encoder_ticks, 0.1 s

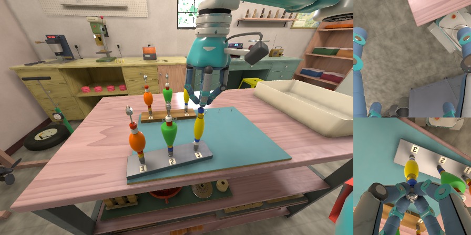R joints 60 64 -58 130 84 -93 26, 341 -237 214, -1 0 -100, 64 77 0, 11, tips 0 -12 123, 12 0 123, 0 12 124, -12 0 124. L joints 89 60 -59 91 -78 107 -37, 476 258 404, 0 0 -100, 0 -100 0, 126, tips 0 73 123, 73 0 123, 0 -73 123, -73 0 123. Torso joints 588. Base. Head -32 34. Camera 152 -46 340, 70 -43 -57, -52 -85 0
2729,2774,1384,3527,3001,994,2347,11,0,-12,123,12,0,123,0,12,124,-12,0,124,3057,2731,1375,3087,1155,3261,1627,126,0,73,123,73,0,123,0,-73,123,-73,0,123,588,0,0,2048,1689,2440

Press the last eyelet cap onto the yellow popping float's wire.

2731,2776,1385,3528,3004,993,2347,15,0,-15,123,15,0,123,0,15,124,-15,0,124,3057,2731,1374,3087,1155,3261,1627,126,0,73,123,73,0,123,0,-73,123,-73,0,123,588,0,0,2048,1690,2440
